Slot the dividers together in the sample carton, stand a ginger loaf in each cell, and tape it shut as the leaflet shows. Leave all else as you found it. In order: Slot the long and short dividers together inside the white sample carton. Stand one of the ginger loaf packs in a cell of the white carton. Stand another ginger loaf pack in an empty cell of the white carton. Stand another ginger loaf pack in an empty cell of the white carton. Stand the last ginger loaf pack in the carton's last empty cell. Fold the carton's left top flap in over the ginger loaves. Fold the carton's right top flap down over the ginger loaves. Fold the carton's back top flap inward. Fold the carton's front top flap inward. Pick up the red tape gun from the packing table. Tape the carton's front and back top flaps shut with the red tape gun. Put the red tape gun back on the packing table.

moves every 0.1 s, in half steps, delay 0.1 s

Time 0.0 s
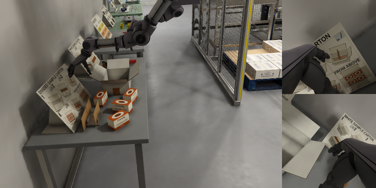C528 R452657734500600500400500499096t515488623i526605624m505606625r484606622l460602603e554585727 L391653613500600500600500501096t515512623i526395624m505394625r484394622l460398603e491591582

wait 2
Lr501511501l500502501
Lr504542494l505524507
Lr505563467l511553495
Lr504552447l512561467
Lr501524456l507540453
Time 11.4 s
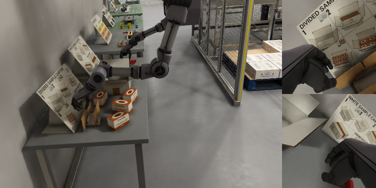C528 R452683749500600500400500499024t515527624i522566625m505566625r489540566l473537560e550604735 L404675546491600500600509499023t515473624i522434625m505434625r489460566l473463560e512630559

L492552501
L492556501500502500500
L494550501
L494542501
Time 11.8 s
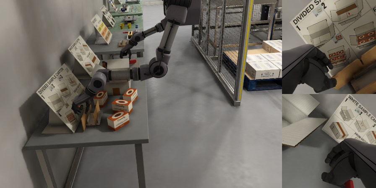C528 R452683749500600500400500499024t515527624i522566625m505566625r489540566l473537560e550604735 L402685547492600500600508497023t515473624i522434625m505434625r489460566l473463560e509629559

L497532500
L498520499
L500508500
hold
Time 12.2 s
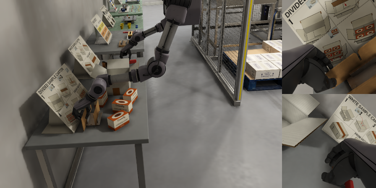C528 R452683749500600500400500499024t515527624i522566625m505566625r489540566l473537560e550604735 L402691547491600500600509497023t515473624i522434625m505434625r489460566l473463560e508628559

hold
Lt500496500i500503500m500503500
Lt500494500i500504500m500504500
Li500505500m500505500
Lt500495500i500505500m500505500
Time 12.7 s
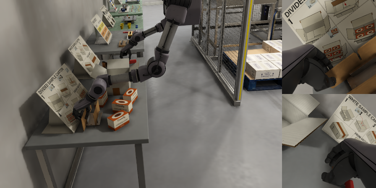C528 R452683749500600500400500499024t515527624i522566625m505566625r489540566l473537560e550604735 L402691547491600500600509497016t515468624i522437625m505437625r489460566l473463560e507628559

Lt500496500i500505500m500505500
Lt500496500i500505500m500505500
Lt500496500i500505500m500505500
Lt500495500i500505500m500505500
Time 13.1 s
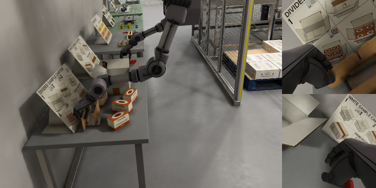C528 R452683749500600500400500499024t515527624i522566625m505566625r489540566l473537560e550604735 L402691547491600500600509497006t515464624i521443625m505443625r489460566l473463560e508628559

Lt500495500i500505500m500505500
Lt500497500i500505500m500504500
Lt501492497i500504498m500503498r500500499l500500499
Lt502483493i499507496m500506496r500500497l500500497
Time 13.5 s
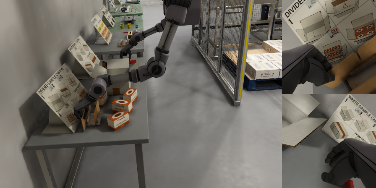C528 R452683749500600500400500499024t515527624i522566625m505566625r489540566l473537560e550604735 L402691547491600500600509497000t515462625i521447626m505447626r489460566l473463560e507628559

Lt503476489i499510495m500509494
Lt503478490i499511495r500500497
Li499512495m500511495r500500497l500500498
Ll500500498
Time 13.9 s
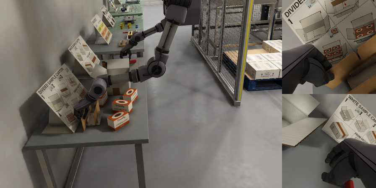C528 R452683749500600500400500499024t515527624i522566625m505566625r489540566l473537560e550604735 L402691547491600500600509497000t515459624i521446625m505447625r489460563l473463557e508628559

Lr500500497l500500498
Lr500499497l500500498
hold
R487484490500504500500 L500486500m500510494r500499497l500499498
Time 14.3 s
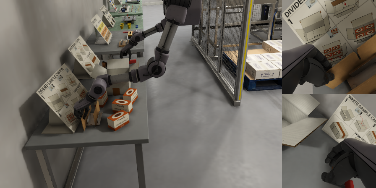C528 R452683749500600500400500499024t515527624i522566625m505566625r489540566l473537560e550604735 L402691547491600500600509497000t515459624i521446625m505447625r488459559l473463554e507628559

R465456473500512503500 L500464500
R448436463500518503500 L498442499
R443428459500520503500 L498424499r500499499l500499499
R444428458502520504500 L499412502
